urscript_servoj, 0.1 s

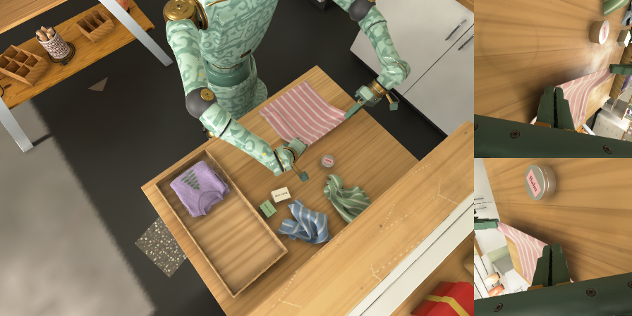R joints 107 28 -117 58 -43 69 -27, 654 -127 54, -4 70 -71, 15 -70 -70, 2. L joints 86 28 -71 57 -93 85 -15, 657 113 52, -3 -69 -72, -16 -71 69, 2. Torso joints 180. Base. Camera 815 -543 1011, -28 20 -94, 61 79 -1
servoj([1.8633, 0.4924, -2.0473, 1.0038, -0.7585, 1.2022, -0.4639]) # right
rq_move(251) # right
servoj([1.4979, 0.4850, -1.2345, 1.0012, -1.6282, 1.4911, -0.2701]) # left
rq_move(251) # left
set_torso([0.180])
set_base([0.000, 0.000, 0.0000])

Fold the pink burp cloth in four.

servoj([1.8658, 0.4972, -2.0494, 1.0099, -0.7619, 1.1965, -0.4635]) # right
rq_move(254) # right
servoj([1.4980, 0.4881, -1.2354, 1.0035, -1.6318, 1.4875, -0.2689]) # left
